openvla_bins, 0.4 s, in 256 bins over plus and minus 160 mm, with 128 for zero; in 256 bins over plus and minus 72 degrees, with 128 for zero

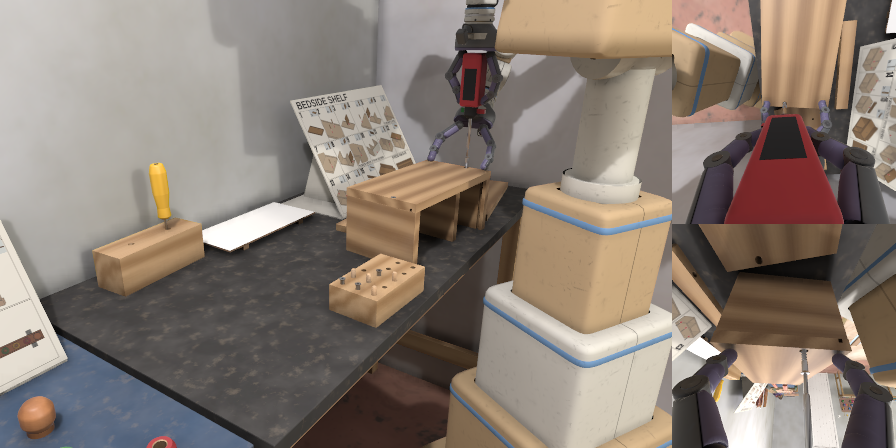R 273 -144 1174, -40 89 -22, 79 22 -57, 111, tips 0 -63 146, 0 64 145. L 291 -268 1110, 0 94 34, -81 -19 55, 34, tips 0 27 144, 0 -24 145. Base. Camera 430, 0 -93 -36

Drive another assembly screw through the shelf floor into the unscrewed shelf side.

128 128 128 128 128 128 193 128 128 128 128 128 128 127 130 128 128 128 128 39 128 128 128 128 128 128 128 128 128
